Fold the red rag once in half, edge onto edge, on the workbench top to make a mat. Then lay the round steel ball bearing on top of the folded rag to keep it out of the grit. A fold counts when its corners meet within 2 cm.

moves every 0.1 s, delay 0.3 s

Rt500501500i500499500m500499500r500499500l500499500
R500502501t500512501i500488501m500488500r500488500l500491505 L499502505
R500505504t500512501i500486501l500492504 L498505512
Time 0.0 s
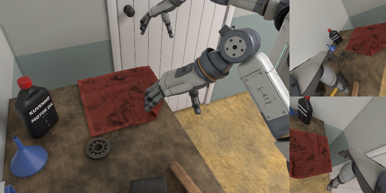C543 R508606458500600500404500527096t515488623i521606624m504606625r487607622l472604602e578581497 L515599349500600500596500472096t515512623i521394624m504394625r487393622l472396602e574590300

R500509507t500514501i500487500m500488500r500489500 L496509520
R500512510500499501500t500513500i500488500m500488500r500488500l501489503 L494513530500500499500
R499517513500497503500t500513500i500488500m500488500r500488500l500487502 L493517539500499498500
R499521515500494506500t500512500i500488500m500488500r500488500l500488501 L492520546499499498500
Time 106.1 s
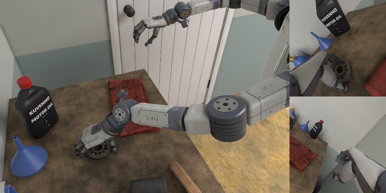C543 R494628480452587486417450477036t515521624i521572625m504572626r488573622l473575610e601589512 L458661360500600500600500500090t515505625i521402626m504399626r488399621l473404607e541592332

Lt500495500m500505500r500506500l500506501
Lt500501500i500499500m500505500r500505500l500505500
Lt500499500m500501500r500501500
Lt500490501i500504501m500502500l500491498
Lt500481500i500509501m500504500
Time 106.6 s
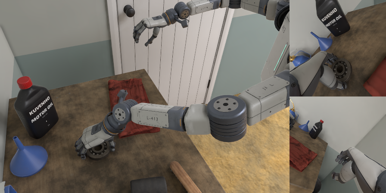C543 R494628480452587486417450477036t515521624i521572625m504572626r488573622l473575610e601589512 L458661360500600500600500500081t515499624i521401626m504405625r488407621l473414609e541592332

Lt501476500i500511502m500506500
Lt501479499m500508500l500498500
Lt501479499i500511502m500509500l500500501
hold
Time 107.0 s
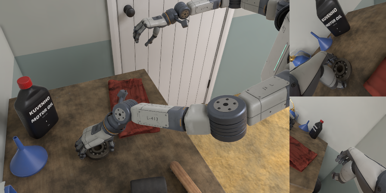C543 R494628480452587486417450477036t515521624i521572625m504572626r488573622l473575610e601589512 L458661360500600500600500500078t515497625i521402626m504406625r488409621l472408608e541592332

hold
hold
hold
L500499501
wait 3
L500493500
L500486500
L500477502
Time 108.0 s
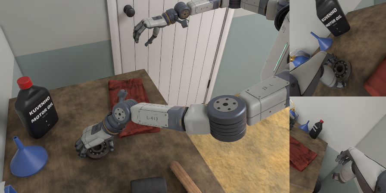C543 R494628480452587486417450477036t515521624i521572625m504572626r488573622l473575610e601589512 L458661360500600500600500500076t515495625i521402626m504406625r488409621l472407608e541592332

L502471505
L505467514500501500500e500483496
L510468525500503500500e499483498
L514475536500504500500e498488502
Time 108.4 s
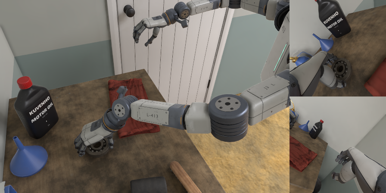C543 R493628480452587486417450477036t515521624i521572625m504572626r488573622l473575610e601589512 L458657360500600500600500500076t515495625i521402626m504406626r488409621l472407608e542590331

L517484542500504500500e497493506
L517489547500504500500e494495512
L518495548500504500500e493497515
L518499548500505500500e493499517
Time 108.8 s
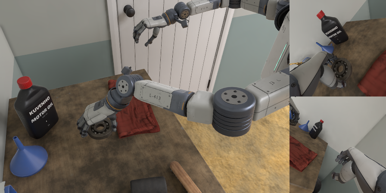C543 R494628480452587486417450477036t515521624i521572625m504572626r488573622l473575610e601589511 L461644368500600500600500497076t515495625i521402626m504406626r488408621l472407608e541584330

L518502548500505500500e493501520
L518508547500504500500e492503524
L516512544501504500500e492505526
L514518538
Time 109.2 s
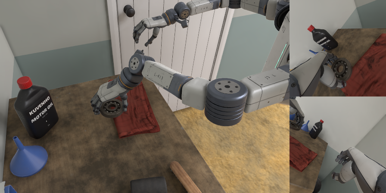C543 R493628480452587486417450477036t515521624i521572625m504572626r488573622l473575610e601589511 L470641391499600500599501490076t515495625i521402626m504406626r488408621l472407608e538583336

L511523530500502500500
L508526518
L504524509
L501519503
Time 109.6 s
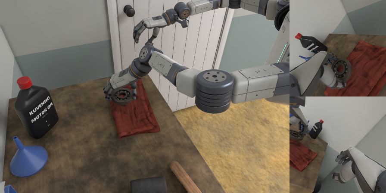C543 R493628480452587486417450477036t515521624i521572625m504572626r488573622l473575610e601589511 L477646410499600500599501484076t515495625i521402626m504406626r488408621l472407608e535585347

L500512501
L500505500
L500501500t501478498i500511501m500507499
hold
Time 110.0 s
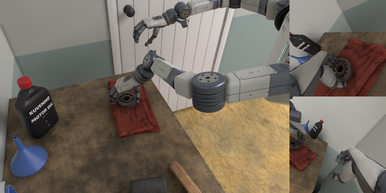C543 R493628480452587486417450477036t515521624i521572625m504572626r488573622l473575610e601589512 L479656415500600500599500483076t515495625i521402626m504406626r488408621l472407608e535591352

hold
Lt501484499i500508501m500506500
L500500500t500495500i500503501m500502500
Lt500501500i500499500m500499500r500499500l500499500
Lt500503500i500498500m500497500r500496500l500497499
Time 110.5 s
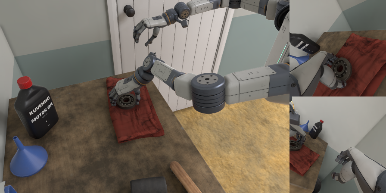C543 R494628480452587486417450477036t515521624i521572625m504572626r488573622l473575610e601589512 L479659415500600500599500483077t515495624i521402625m504405625r488408621l472407608e535592352

Lt500505500m500495500r500494500l500495498
Lt500511500i500497500m500492500r500491500l500492496
Lt500510500i500495499m500495500r500492500l500492496
Lt500507499l500495498
Li500499500
Li500502501r500499500
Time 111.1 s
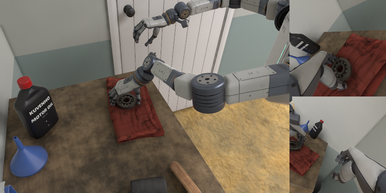C543 R494628480452587486417450477036t515521624i521572625m504572626r488573622l473575610e601589511 L479659415500600500599500483089t515503625i521398625m504399625r488402622l472402606e535592352

L500499499
L501493499l500501500
L501484500
L504473499e499484493
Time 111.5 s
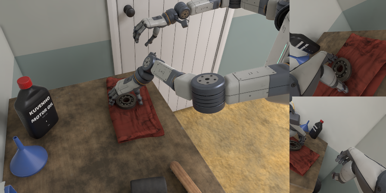C543 R494628480452587486417450477036t515521624i521572625m504572626r488573622l473575610e601589511 L479659415500600500599500483096t515510624i521395625m504397625r488397622l472397603e535592352

L508465497l500499500e500479488
L515459493e501478484
L523456491
L527461488
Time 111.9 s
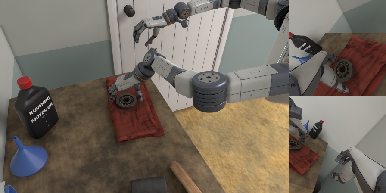C543 R494628480452587486417450477036t515521624i521572625m504572626r488573622l473575610e601589511 L480654415499600500599501483096t515510624i521398625m504397625r487396622l472398603e535588350

L528468487
L526476489
L520484492
L511492496
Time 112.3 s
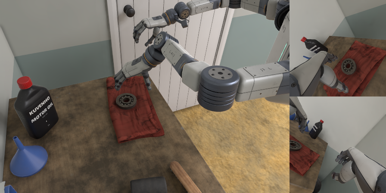C543 R494628480452587486417450477036t515521624i521572625m504572626r488573622l473575610e601589511 L488636412499600500599501483096t515510624i521398625m504397625r487396622l472397603e537579342

hold
L500500500
hold
hold
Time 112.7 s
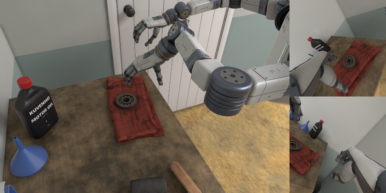C543 R494628480452587486417450477036t515521624i521572625m504572626r488573622l473575610e601589511 L497626407499600500599501483096t515510624i521398625m504397625r487396622l472397603e539576336

hold
hold
hold
hold
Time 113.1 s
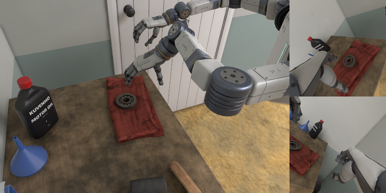C543 R494628480452587486417450477036t515521624i521572625m504572626r488573622l473575610e601589511 L498626407499600500599501483096t515510624i521398625m504397625r487396622l472397603e539576336

hold
hold
hold
hold
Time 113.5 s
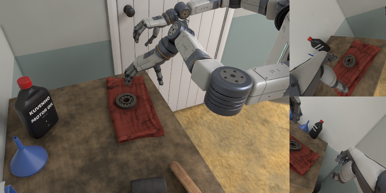C543 R494628480452587486417450477036t515521624i521572625m504572626r488573622l473575610e601589511 L498626407500600500599500483096t515510624i521398625m504397625r487396622l472397603e539576336

done
